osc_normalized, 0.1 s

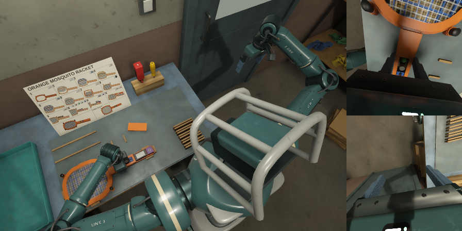R 382 -398 326, 0 0 -100, 0 100 0, 110. L 320 320 44, 0 -1 -100, 100 0 0, 45. Base. Camera 28 225 989, 38 -25 -89, -48 -88 3

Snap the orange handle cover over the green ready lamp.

[0.000, 0.000, 0.000, 0.000, 0.000, 0.000, -1.00, 0.000, 0.000, -0.003, 0.000, 0.000, 0.000, -0.09, 0.000, 0.000, 0.000]
